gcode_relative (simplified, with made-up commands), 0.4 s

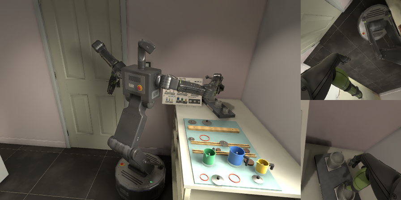R 606 -464 137, 1 0 -100, 100 -10 1, 51, tips 15 13 125, 24 79 125, 6 81 125, -10 41 66, -21 39 60. L 26 379 162, -88 -37 -30, -21 -25 94, 96, tips 15 12 123, 21 -106 124, 4 -106 125, -13 -107 122, -28 -104 102. Base. Camera -1054 -830 785, 75 51 -42, 57 -82 2

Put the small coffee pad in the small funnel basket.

T1 G91 G1 X-65.9 Y-59.1 Z-1.0 A0.2 B0.0 C-7.2 S46.1
T1 M100 (thumb) 0.0 0.0 -1.0
T1 M100 (index) 0.0 -0.6 0.0
T1 M100 (middle) -1.1 -0.1 0.0
T1 M100 (ring) 0.0 -1.0 0.4
T2 G91 G1 X0.0 Y-0.3 Z0.1
